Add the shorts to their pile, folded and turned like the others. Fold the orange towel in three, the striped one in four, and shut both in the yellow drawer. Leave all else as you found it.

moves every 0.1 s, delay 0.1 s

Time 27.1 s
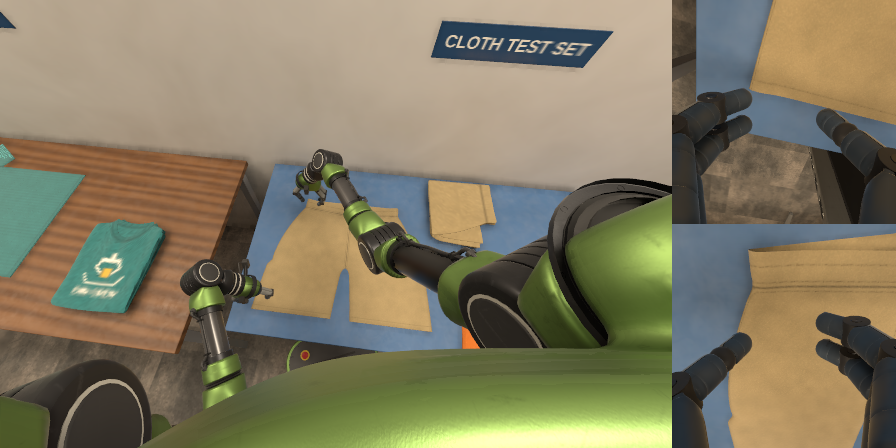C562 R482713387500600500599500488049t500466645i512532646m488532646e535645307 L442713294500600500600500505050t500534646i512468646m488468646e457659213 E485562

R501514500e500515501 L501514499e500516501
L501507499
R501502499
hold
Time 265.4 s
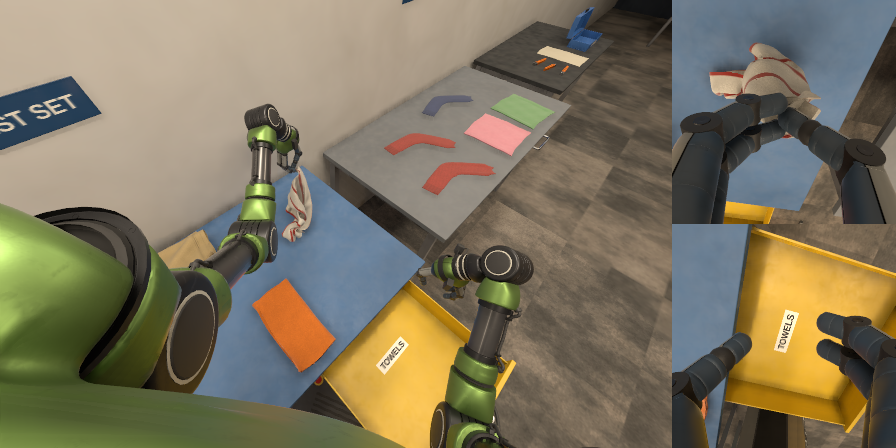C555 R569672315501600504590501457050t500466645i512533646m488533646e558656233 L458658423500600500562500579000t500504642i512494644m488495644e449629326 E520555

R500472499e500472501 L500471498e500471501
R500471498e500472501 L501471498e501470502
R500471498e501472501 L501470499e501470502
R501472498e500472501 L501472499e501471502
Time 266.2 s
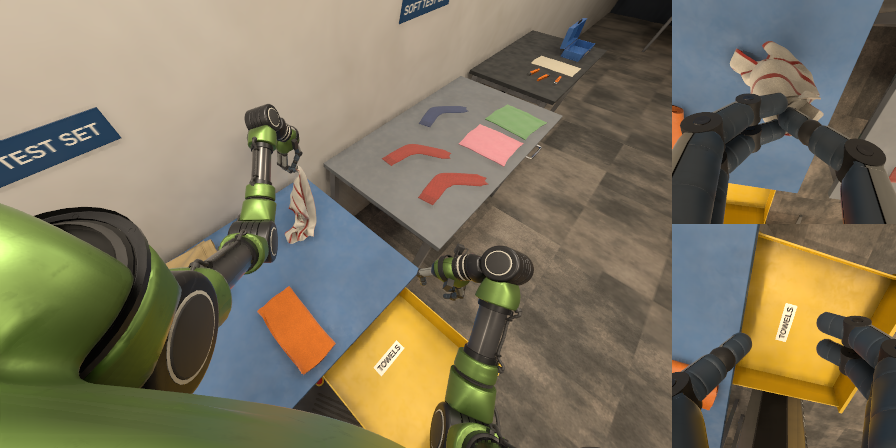C555 R574668318501600504590501457050t500466645i512533646m488533646e562651235 L463653426500600500562500578000t500504642i512494644m488495644e454625330 E520555

R500472499e501472501 L500471499e500470502
R500472499e500472501 L500471499e500470502
R500475499e500472500 L500474499e500471501
R500479498e499473499 L501478498e501473500
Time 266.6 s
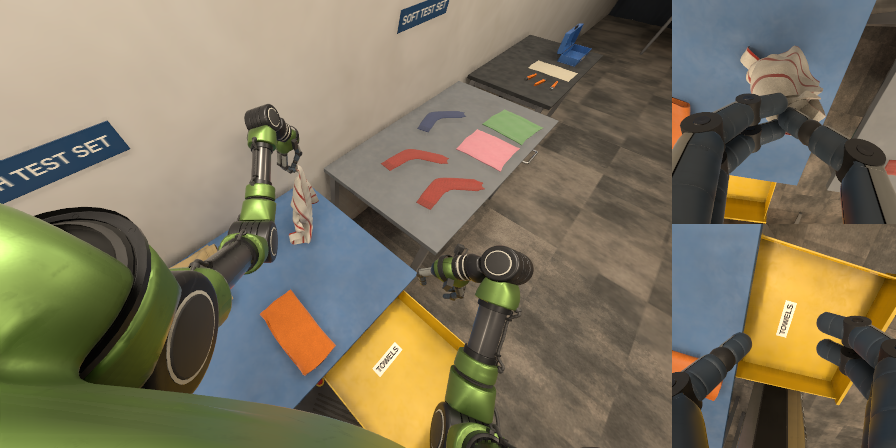C556 R571675312501600504590501457050t500466645i512533646m488533646e560658229 L460661420500600500562500579000t500504642i512494644m488495644e451632323 E520555

R500485498e500480499 L501485498e501480500
hold
hold
hold
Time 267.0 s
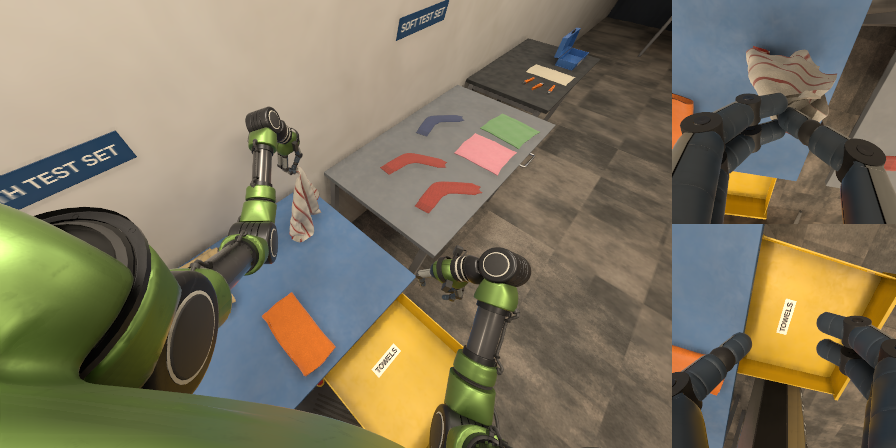C555 R571674318501600504590501457050t500466645i512533646m488533646e559655235 L461660426500600500562500579000t500504642i512494644m488495644e451629329 E520555

L500498499
hold
hold
hold
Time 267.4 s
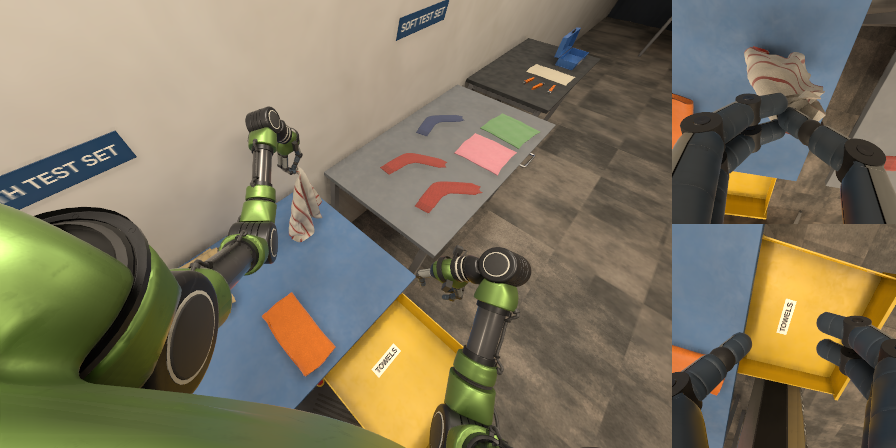C555 R571674318501600504590501457050t500466645i512533646m488533646e559655234 L461660426500600500562500579000t500504642i512494644m488495644e451629329 E520555

hold
hold
hold
hold
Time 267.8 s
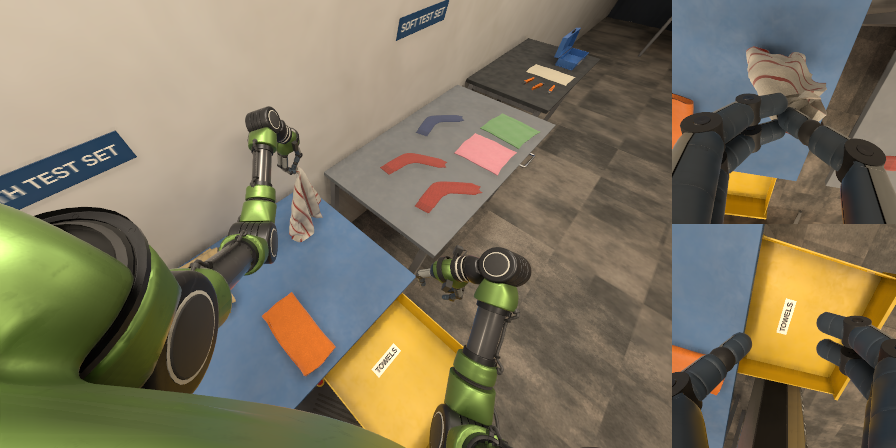C555 R571674318501600504590501457050t500466645i512533646m488533646e559655235 L461659426500600500562500579000t500504642i512494644m488495644e451629329 E520555

hold
hold
hold
hold
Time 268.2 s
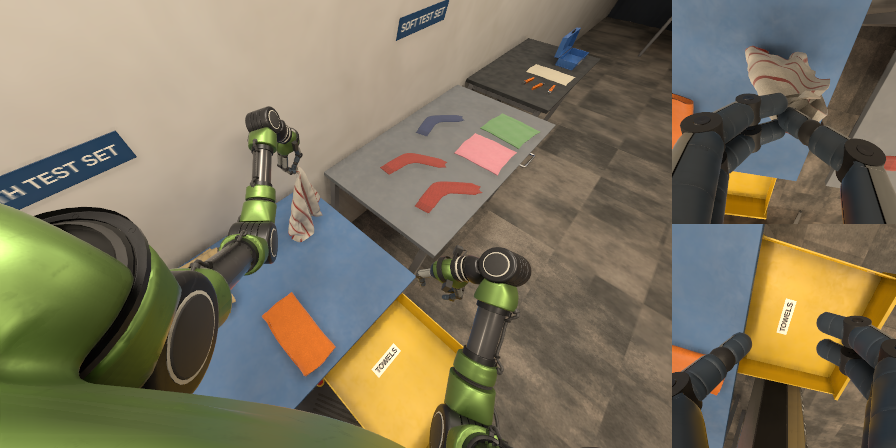C555 R571674318501600504590501457050t500466645i512533646m488533646e559655234 L461659426500600500562500579000t500504642i512494644m488495644e451629329 E520555

hold
hold
hold
hold
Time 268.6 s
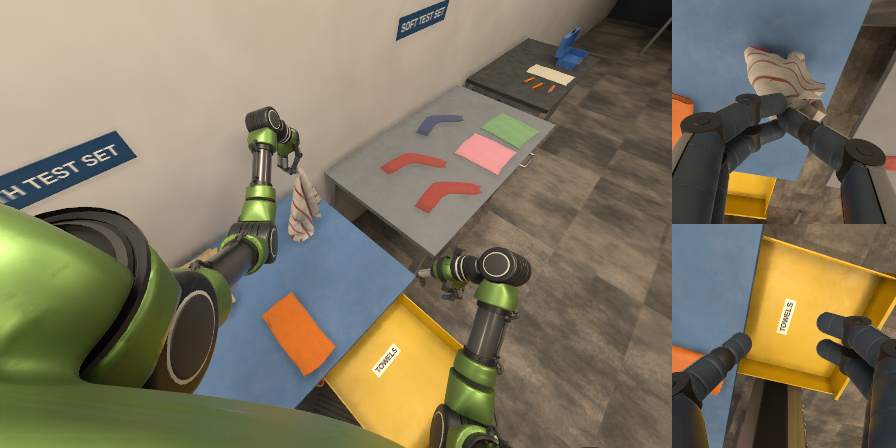C555 R571674318501600504590501457050t500466645i512533646m488533646e559655235 L461659426500600500562500579000t500504642i512494644m488495644e451629329 E520555

hold
hold
hold
hold
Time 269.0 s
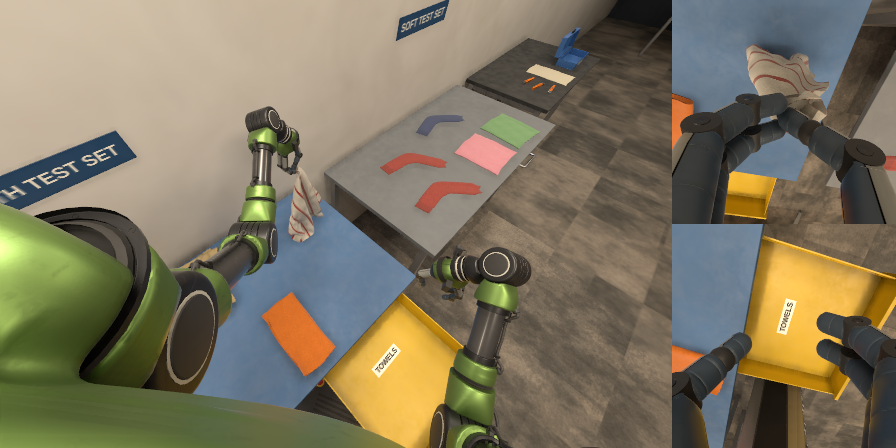C555 R571674318501600504590501457050t500466645i512533646m488533646e559655235 L461659426500600500562500579000t500504642i512494644m488495644e451629329 E520555

hold
hold
hold
hold
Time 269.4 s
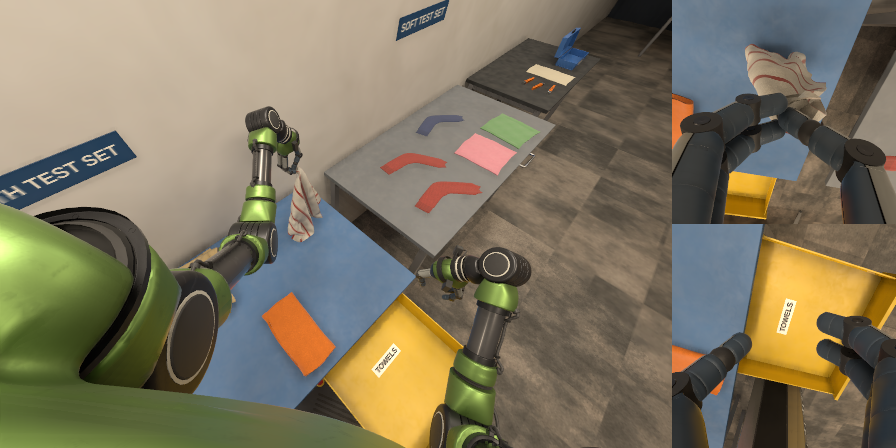C555 R571674318501600504590501457050t500466645i512533646m488533646e559655235 L461659426500600500562500579000t500504642i512494644m488495644e451629329 E520555

hold
hold
hold
hold
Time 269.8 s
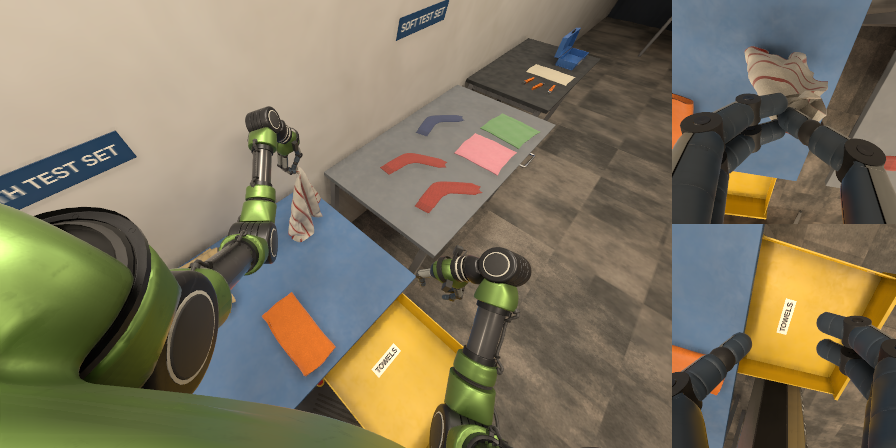C555 R571674318501600504590501457050t500466645i512533646m488533646e559655235 L461659426500600500562500579000t500504642i512494644m488495644e451629329 E520555

hold
hold
hold
hold
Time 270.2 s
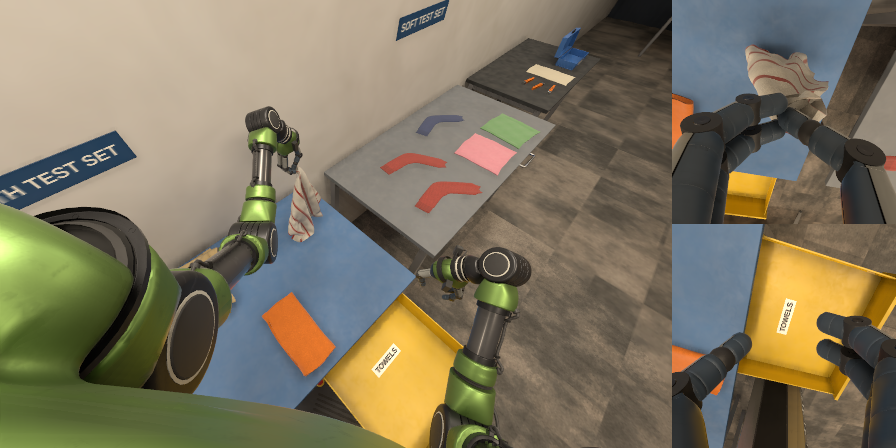C555 R571674318501600504590501457050t500466645i512533646m488533646e559655235 L461659426500600500562500579000t500504642i512494644m488495644e451629329 E520555

hold
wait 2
R500499500 L501497496
R499499501501499500500t500499500i500501500m500501500 L503495494
R498499502502497501500 L504494491500502500500
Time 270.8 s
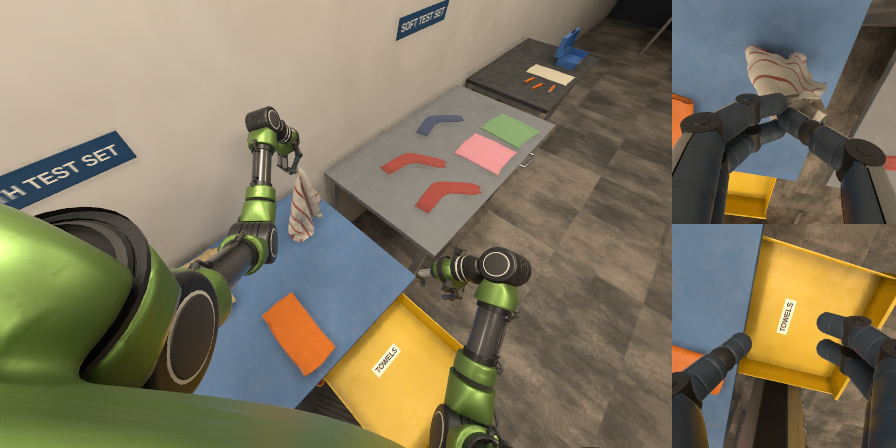C555 R571674318501600505590501457050t500466645i512533646m488533646e559655235 L461659425500600500562500579000t500504642i512494644m488495644e451630329 E520555

R497500502504494501500t500498500i500502500m500502500 L505493490500503500500
R497500502505492502500 L505492489500504500500
R497500502506491502500 L505491489500504500500
R497499502507491502500 L506491488499505500500
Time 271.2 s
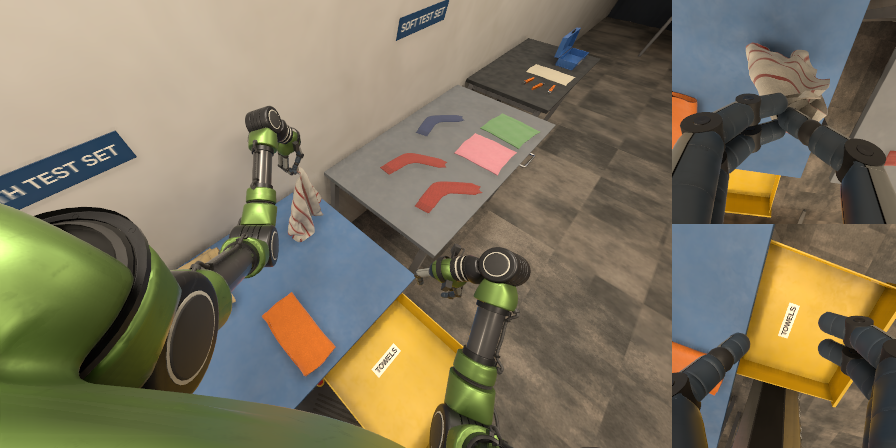C555 R570674320498600509593505464053t500464645i512535646m488535646e559655234 L462657422500600500565500576000t500504642i512494644m488495644e452631327 E520555

R497500502508491502500t500499500i500501500m500501500 L506491488499506500500
R497500503509490502500 L507491487499506500500
R497500503509489502500t500498500i500502500m500502500 L507491487500506500500
R496499504510489502500 L507491486500506500500
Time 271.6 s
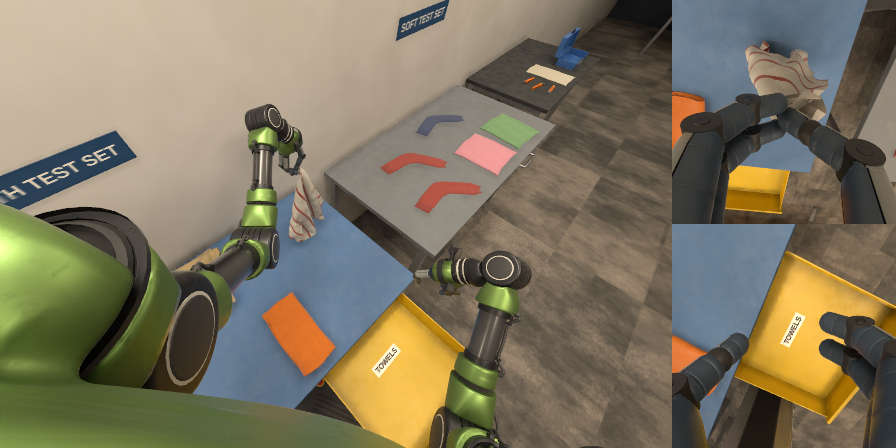C555 R569674321495598518596510476055t500463645i512535646m488535646e559655233 L464654419500600500569500572000t500504642i512494644m488495644e452632326 E520555

R496499504510489502500i500502500m500502500 L507491485500506500500
R496499504511489502500 L507491485500506500500
R496500504511488502500t500499500m500502500 L508490484500506500500
R496500504511488502500i500501500 L508490484500506500500
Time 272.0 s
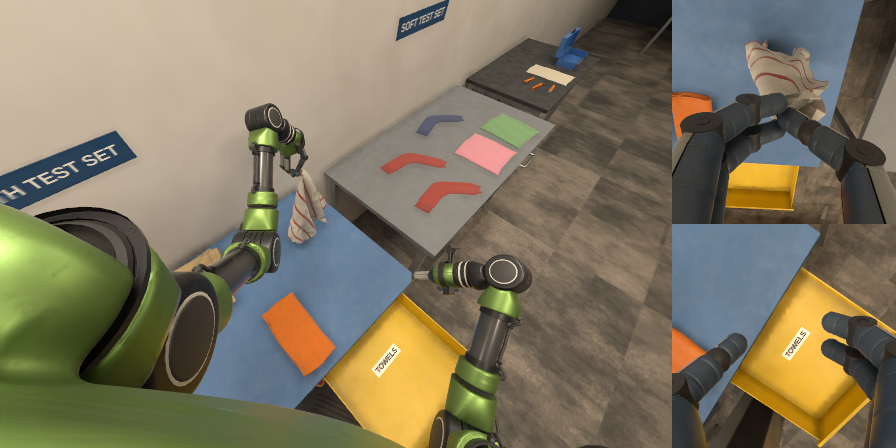C555 R567674323490595529598514489058t500462645i512537646m488537646e559656232 L466652415500600500574500567000t500504642i512494644m488495644e453633325 E520555

R495500504512488502500t500498500i500502500 L508490484499507500500
R495500504512489501500 L508491484499507500500
R495500504513489501500m500501500 L508491483499507500500
R495500505513489501500 L508491483500507500500
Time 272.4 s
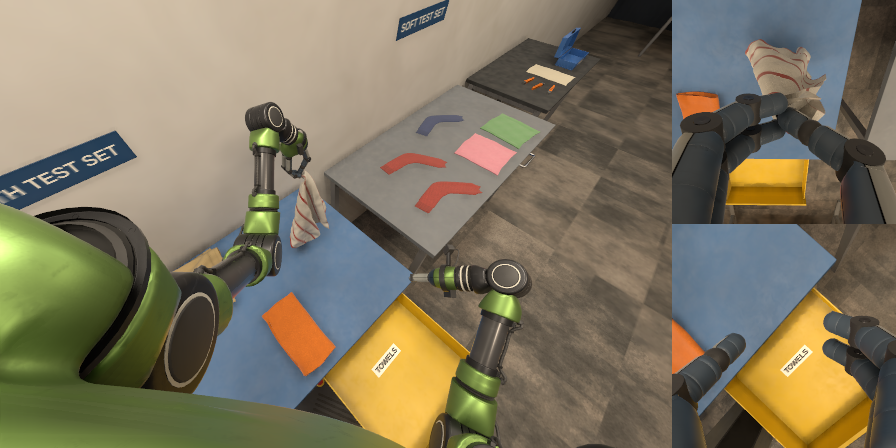C555 R565674325484591539599516504061t500461645i512538646m488538646e558656230 L469649410500600499579500561000t500504642i512494644m488495644e454635323 E520555

R495500505514488501500t500498500i500501500m500502500 L508491482500507500500
R495500505514488500500 L509492482500507500500
R495500505515488499500i500502500 L509492482500507500500
R495500505515488499500 L509493482500507500500
